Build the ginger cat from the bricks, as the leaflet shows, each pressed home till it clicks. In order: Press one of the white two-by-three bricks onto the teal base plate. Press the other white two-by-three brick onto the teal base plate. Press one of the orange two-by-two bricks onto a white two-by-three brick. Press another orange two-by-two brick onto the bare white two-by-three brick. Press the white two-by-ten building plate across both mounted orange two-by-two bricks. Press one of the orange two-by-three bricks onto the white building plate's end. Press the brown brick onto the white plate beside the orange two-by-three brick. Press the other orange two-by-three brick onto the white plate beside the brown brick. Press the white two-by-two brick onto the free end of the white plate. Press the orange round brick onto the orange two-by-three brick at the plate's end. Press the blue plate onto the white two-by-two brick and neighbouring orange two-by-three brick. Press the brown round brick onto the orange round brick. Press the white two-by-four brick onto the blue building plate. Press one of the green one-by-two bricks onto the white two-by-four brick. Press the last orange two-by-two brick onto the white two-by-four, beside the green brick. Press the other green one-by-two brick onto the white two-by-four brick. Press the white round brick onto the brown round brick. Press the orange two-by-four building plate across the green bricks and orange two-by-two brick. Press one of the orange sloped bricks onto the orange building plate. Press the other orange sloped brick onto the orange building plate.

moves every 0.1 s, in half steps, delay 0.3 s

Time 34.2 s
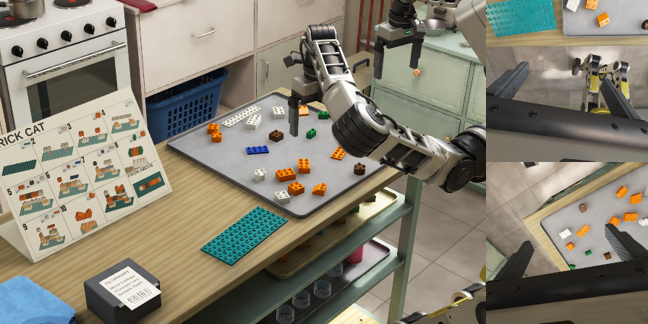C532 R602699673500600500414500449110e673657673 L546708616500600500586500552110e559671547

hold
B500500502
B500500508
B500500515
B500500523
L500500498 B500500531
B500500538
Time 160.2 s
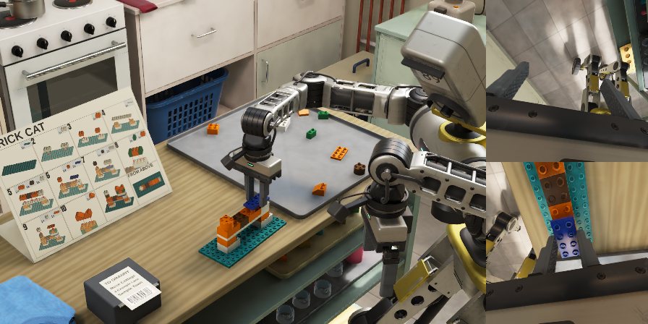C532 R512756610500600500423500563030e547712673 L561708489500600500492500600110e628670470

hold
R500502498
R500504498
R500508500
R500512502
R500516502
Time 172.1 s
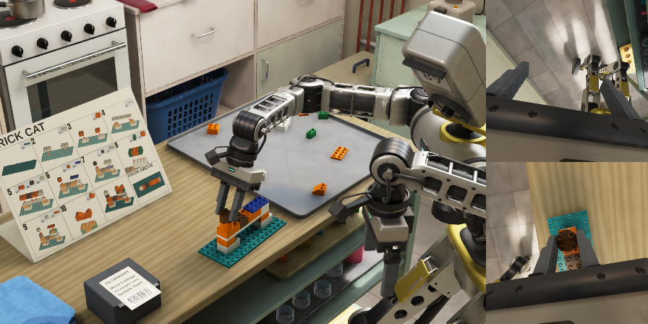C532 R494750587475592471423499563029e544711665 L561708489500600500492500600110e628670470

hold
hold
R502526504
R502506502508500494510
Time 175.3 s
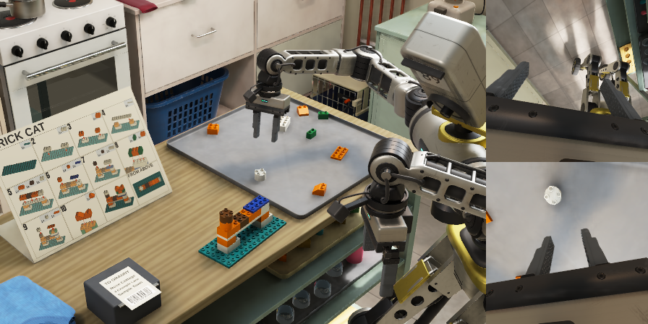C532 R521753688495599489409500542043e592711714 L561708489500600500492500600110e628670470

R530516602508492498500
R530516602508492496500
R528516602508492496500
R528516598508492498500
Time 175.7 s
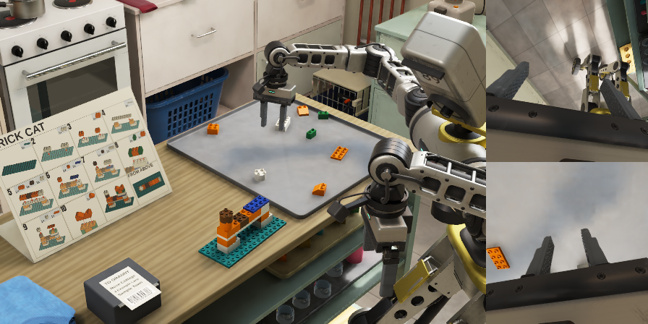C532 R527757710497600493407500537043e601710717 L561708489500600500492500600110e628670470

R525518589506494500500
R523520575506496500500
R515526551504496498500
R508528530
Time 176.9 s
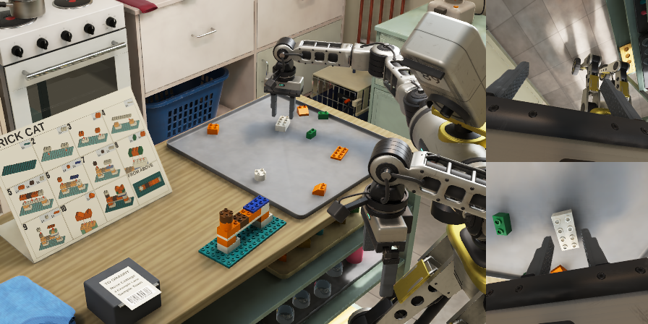C532 R535767740500600500405500530043e604710717 L561708489500600500492500600110e628670470

hold
hold
R500500500
hold
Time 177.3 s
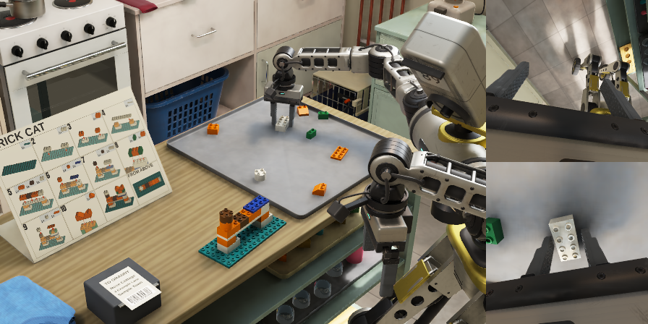C532 R535773740500600500404500529043e603711717 L561708489500600500492500600110e628670470

R500500500500500500460
R500500500500500500460
R500500500500500500463
hold
R500498500
R500482500
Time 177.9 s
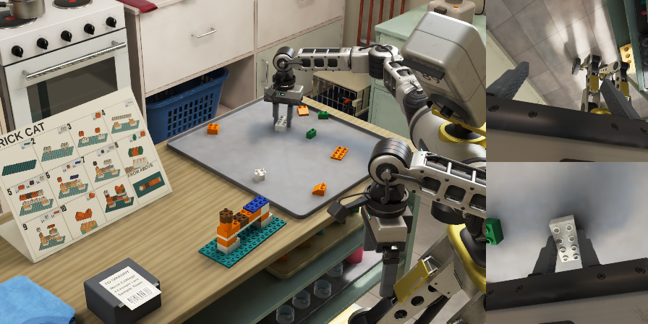C532 R535773740500600500404500529030e604711717 L561708489500600500492500600110e628670470

R500464496
R495452478500502500500
R491450456500504498500
R486460427500506498500
R480474405500508500500
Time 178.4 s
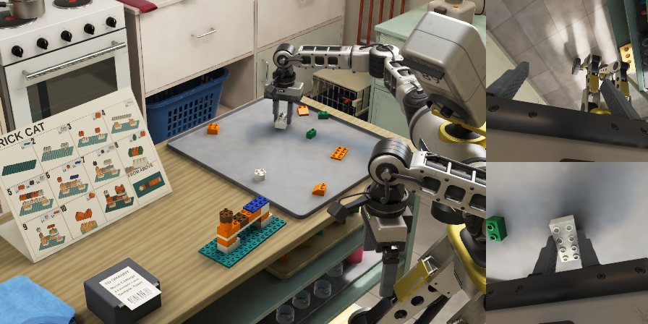C532 R535768739500600500405500530030e604710717 L561708489500600500492500600110e628670470

R478482397500510500500
R478484395498510500500
R478486395498508500500
R480486395500508500500
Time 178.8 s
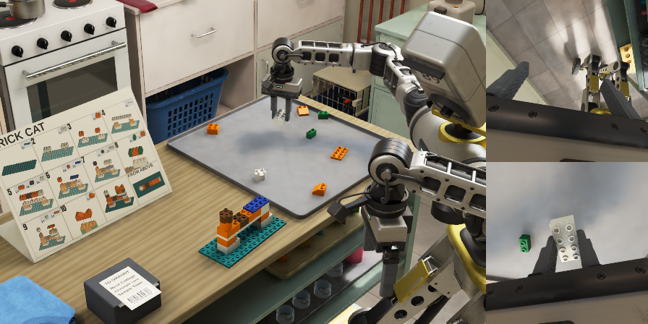C532 R532760722500600501406500535030e603710717 L561708489500600500492500600110e628670470

R480486395500510500500
R480486395498510500500
R478486397498510500500e445502485
R478486397500508500500
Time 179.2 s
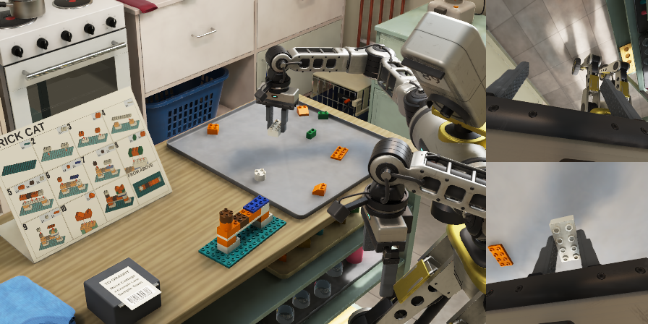C532 R528757698500600501409500541030e596712715 L561708489500600500492500600110e628670470

R480484395500508500500
R480486395500510500500
R478486395498510500500
R478486395498508500500
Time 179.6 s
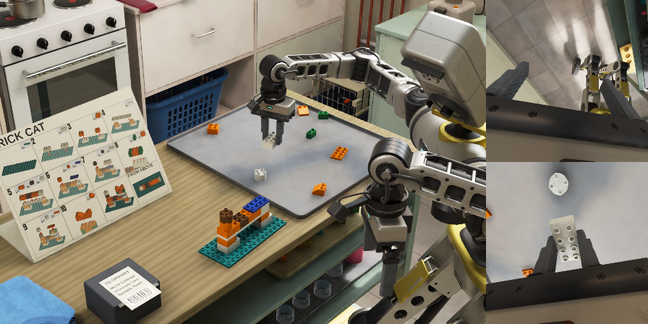C532 R523754675500600501412500547030e583712710 L561708489500600500492500600110e628670470

R480484397500508500500
R480484397500510500500e430490442
R478488395498510500500e434476438
R478490395498508500500e438478434
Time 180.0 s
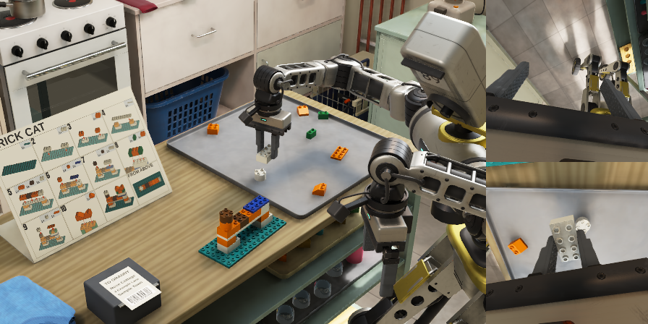C532 R519750652500600500415500553030e567713700 L561708489500600500492500600110e628670470

R480494397500508500500e446488427
R480500401500508500500e449492425
R483506415500508502500e460500434
R486510435500506502500e473504448
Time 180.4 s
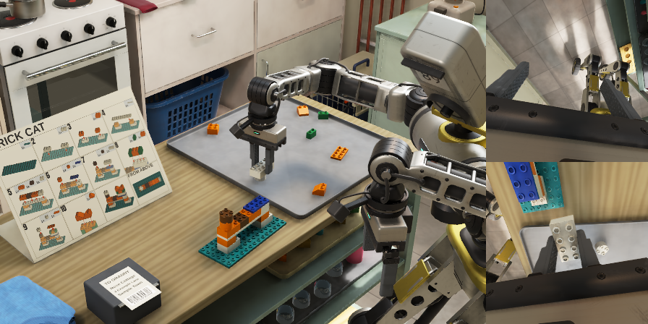C532 R515748629501600500419500559030e553709684 L561708489500600500492500600110e628670470

R491518456e482508467
R494522474498502500500e493508484
R497516490
hold
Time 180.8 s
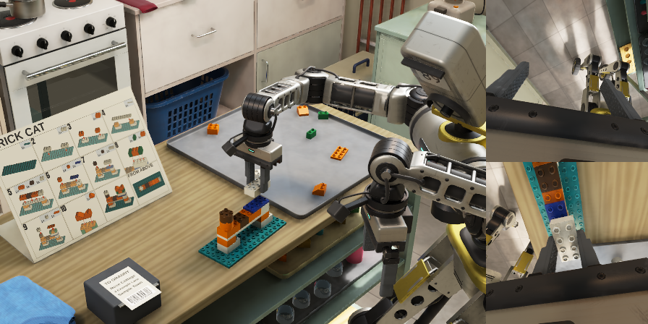C532 R512749612500600501422500563030e547710672 L561708489500600500492500600110e628670470

hold
hold
R502504502
R502510502
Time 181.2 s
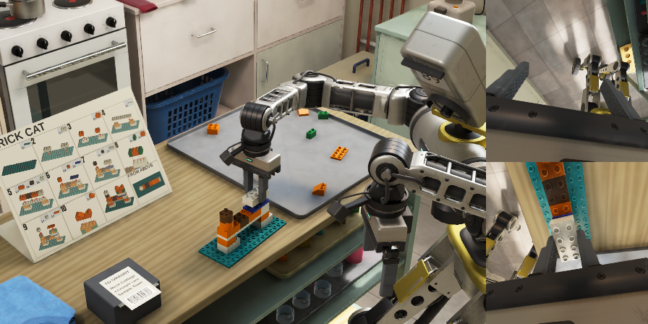C532 R512752609500600500423500563030e546710672 L561708489500600500492500600110e628670470

hold
hold
R500500500
hold
hold
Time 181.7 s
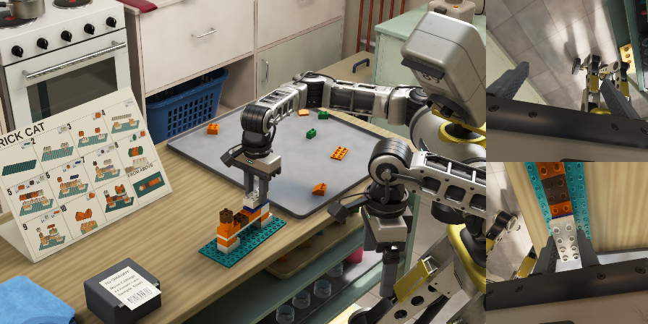C532 R512753610500600500423500563030e547711672 L561708489500600500492500600110e628670470

hold
R500502500
R500506500
R500508500
R500510500
R500516500
R500520500
R500526502
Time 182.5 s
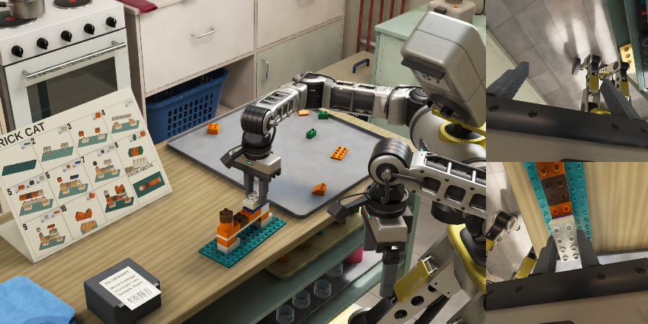C532 R512754610500600500423500563030e547712672 L561708489500600500492500600110e628670470

R502532502
R502536502
R502542502
R502544504
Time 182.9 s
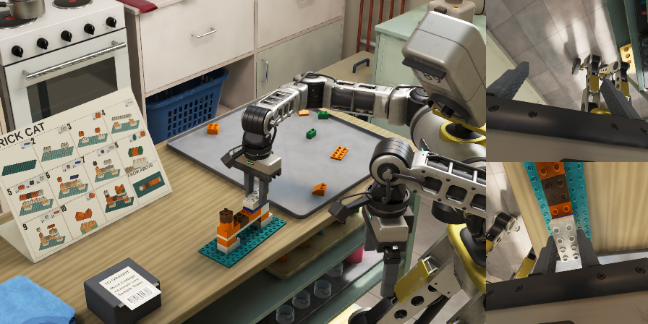C532 R512754610499600500423499563030e547712672 L561708488500600500492500600110e628670470

R502548504
R502554504
hold
R502554504
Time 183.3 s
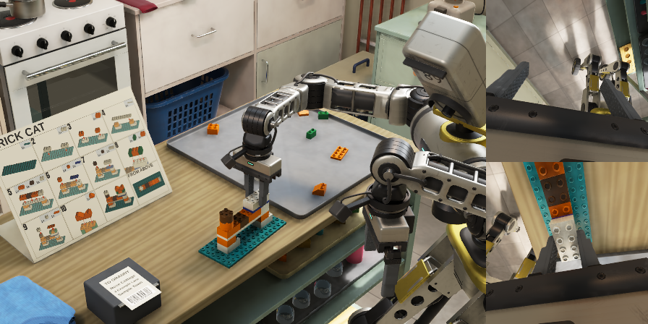C532 R512755610499600500423500563030e547712672 L561708488500600500492500600110e628670470

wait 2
R502528502
R502506500502500498510
R502500500
hold
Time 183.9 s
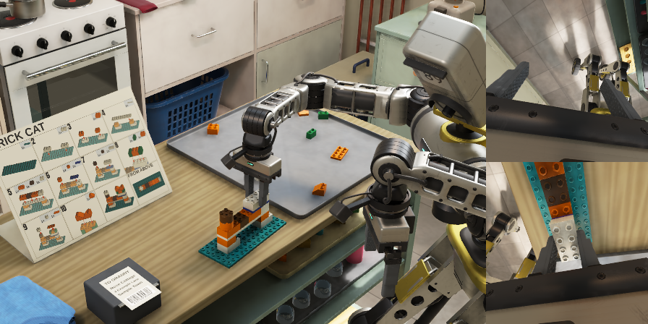C532 R512755610499600500423500563030e547712672 L561708488500600500492500600110e628670470

hold
R498496500
R498482500
R502466502
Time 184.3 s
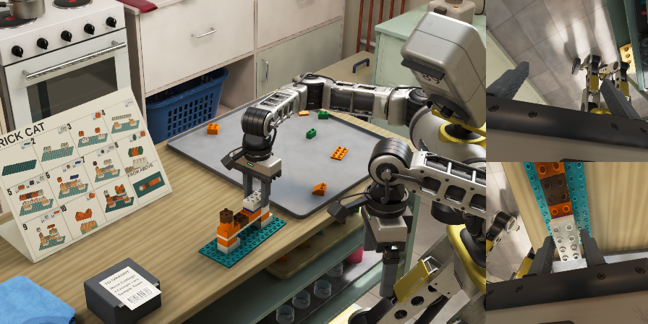C532 R512755610500600500423500563040e547712672 L561708489500600500492500600110e628670470

R509454517500498500500
R517454541500494500504e518460535
R528470568500490500500e534470562
R535488588500488500500e547496577
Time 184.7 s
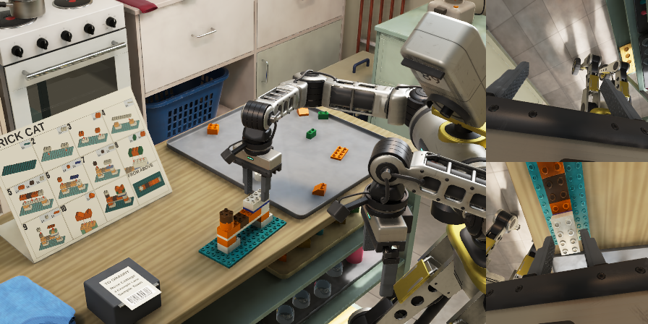C532 R513748611500600500422500563040e547709673 L561708488500600500492500600110e628670470

R540504596500488498500e559506585
R540510596500486498500
R540512596500486500500
R542514596500486500500
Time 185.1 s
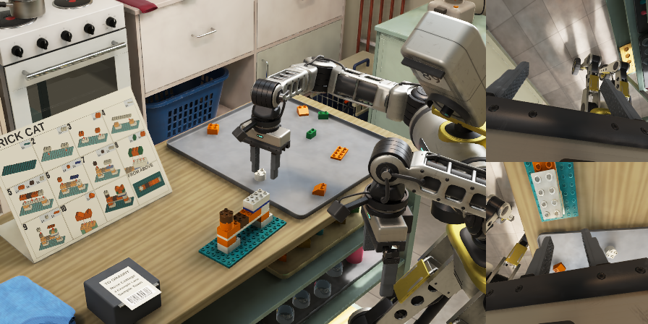C532 R520745629500600500417500556044e557706689 L561708489500600500492500600110e628670470

R540514596500488498500
R540514596502488498500
R540514596502486500500
R540514596500486500500
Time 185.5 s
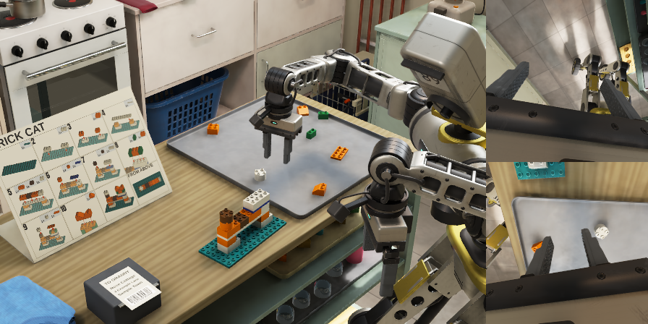C532 R528747650500600499412500547044e573708705 L561708489500600500492500600110e628670470

R540514596500486500500
R540514596500488500500
R540514596502488498500
R540514596502486498500
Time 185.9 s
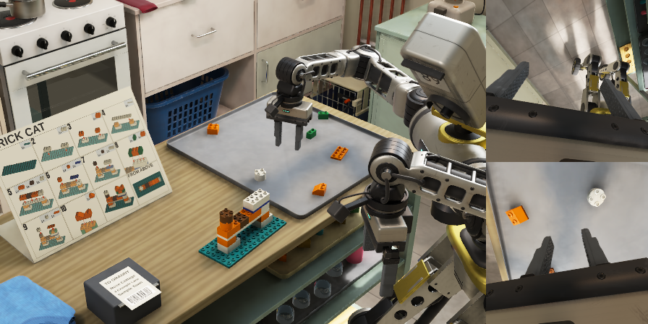C532 R536750672500600500407500538044e593710715 L561708489500600500492500600110e628670470

R540512594500486500500
R540512596500486500500
R540514596500486500500
R540516596500486500500
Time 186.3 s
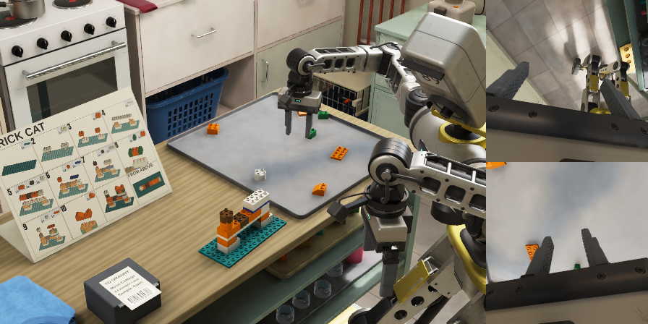C532 R545753693500600500404500528044e612709718 L561708489500600500492500600110e628670470

R540514596502486500500e550500495
R540512596502486500500e542506495
R540512594500486500500
R542514596500488500500
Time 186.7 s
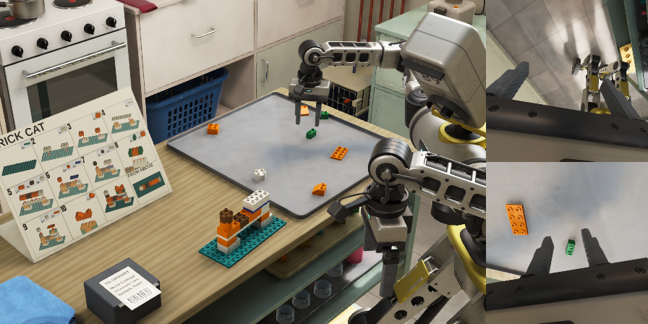C532 R553756714500600500402500518044e625708717 L561708489500600500492500600110e628670470

R542514596502488500500
R538514594502486500500
R535516584500488500500
R528518568500490500500e494506502
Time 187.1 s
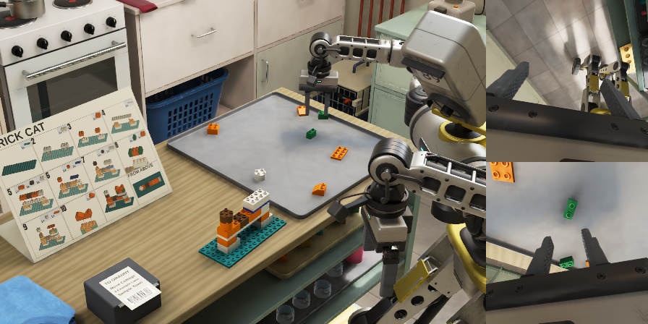C532 R562759736500600500400500509044e632708716 L561708489500600500492500600110e628670470

R519524547502492500500
R510526529
R507516514
R502506504
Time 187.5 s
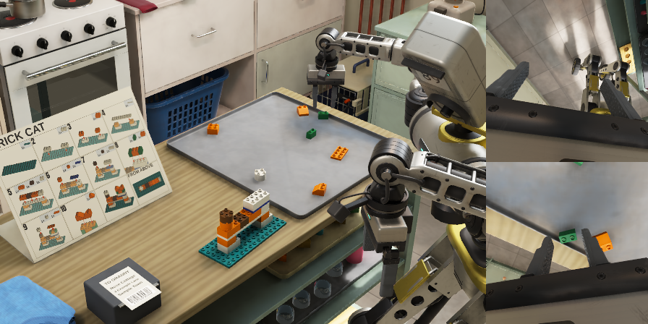C532 R568764751500600500400500501044e631708716 L561708489500600500492500600110e628670470

hold
hold
R496508500500496500496
R494514500
R494514500
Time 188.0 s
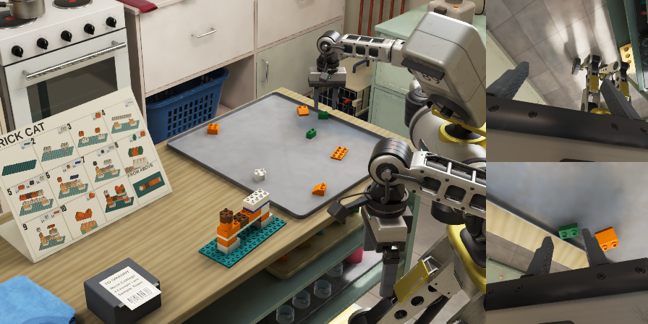C532 R569766753500600500400500501044e631708716 L561708489500600500492500600110e628670470

R498512500
R500514500
R500516500
R500512500
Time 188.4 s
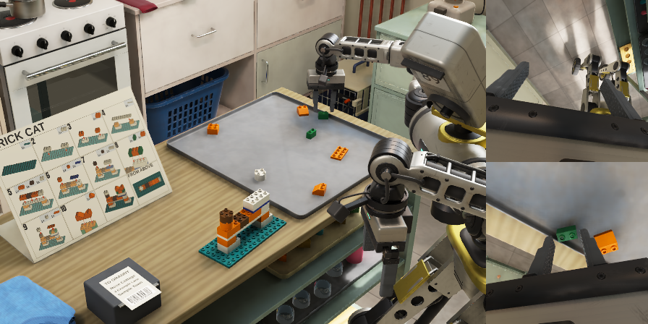C532 R568768753500600500400500499040e630708717 L561708489500600500492500600110e628670470

hold
hold
hold
R500500500500500500460
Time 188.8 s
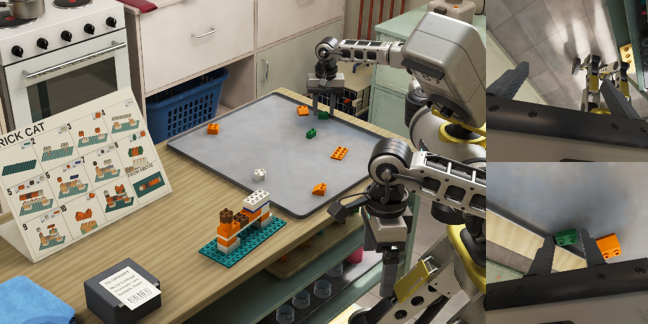C532 R568771753500600500400500499040e630708717 L561708489500600500492500600110e628670470

hold
hold
hold
R500488500
R500470500
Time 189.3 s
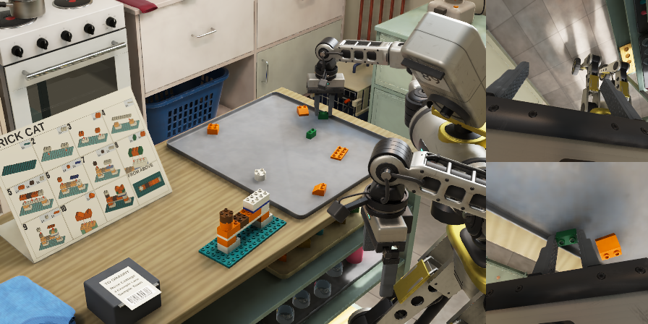C532 R568771753500600500400500499030e630708717 L561708489500600500492500600110e628670470

R495456488
R486450467500504498500
R474454441500508498500e502502500
R465468418500512500500e500504500
